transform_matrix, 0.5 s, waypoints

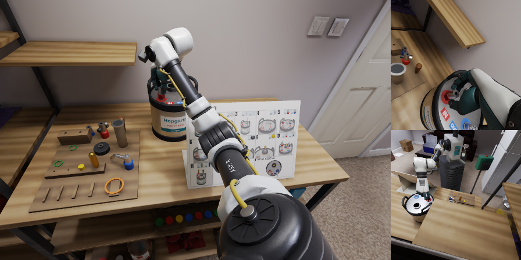R 540 -563 238, -1 -1 -100, 94 -35 0, 23, tips 15 28 124, 23 66 125, 7 66 125, -9 41 60, -22 40 54. Base. Head -56 38. Camera 82 -77 609, 38 -65 -65, -83 -56 7
matrix: 0.354 0.935 -0.011 0.540 0.935 -0.354 -0.015 -0.563 -0.017 -0.005 -1.000 0.238; gripper: 0.023; thumb: 0.015 0.028 0.124; index: 0.023 0.066 0.125; middle: 0.007 0.066 0.125; ring: -0.009 0.041 0.060; little: -0.022 0.040 0.054
base: 0.000 0.000 0.000
head: -0.979 0.663

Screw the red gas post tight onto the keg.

matrix: -0.478 0.878 0.001 0.541 0.878 0.478 -0.005 -0.566 -0.004 -0.002 -1.000 0.237; gripper: 0.013; thumb: 0.015 0.032 0.124; index: 0.023 0.059 0.125; middle: 0.006 0.064 0.125; ring: -0.009 0.040 0.066; little: -0.021 0.039 0.059
